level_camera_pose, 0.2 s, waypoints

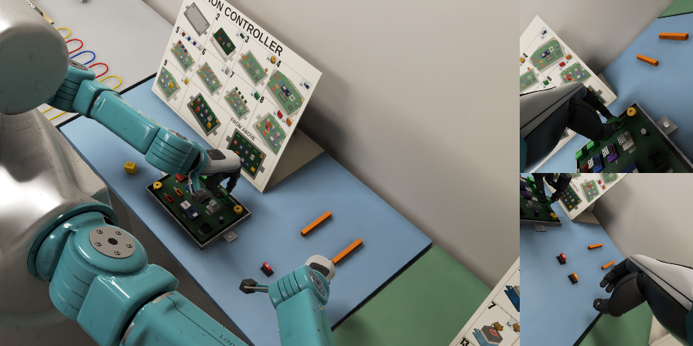R 104 1037 548, 0 100 0, 49 0 87, 24, tips 15 27 124, 21 67 125, 4 67 125. L -59 1062 808, 2 100 2, -76 3 -65, 2, tips 15 -33 124, 16 -54 125, 7 -45 62. Base. Camera 1917, 1 78 63, 100 -1 0
R526759387500600500549500587024t500500500i500500500m500500500 L485766452502600502424503435002t500500500i500500500m500500500 B500500500

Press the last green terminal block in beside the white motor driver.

R526759387500600500549500587025 L485766452502600502424502435000t502487496i502512495
